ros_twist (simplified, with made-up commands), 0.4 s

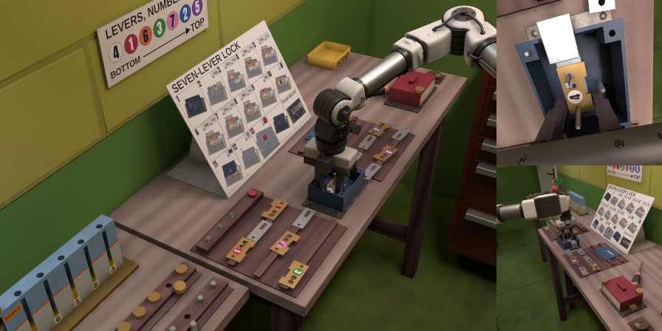R 666 128 12, -1 0 -100, -99 -11 1, 37. Base. Camera 107 1068 882, 52 -61 -59, -78 -63 -4

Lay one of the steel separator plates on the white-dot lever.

twist: {linear: {x: 0.000, y: -0.001, z: 0.054}, angular: {x: 0.00, y: 0.00, z: 0.00}}
gripper: {position: 0.037}
cmd_vel: {linear: {x: 0.000, y: 0.000}, angular: {z: 0.000}}
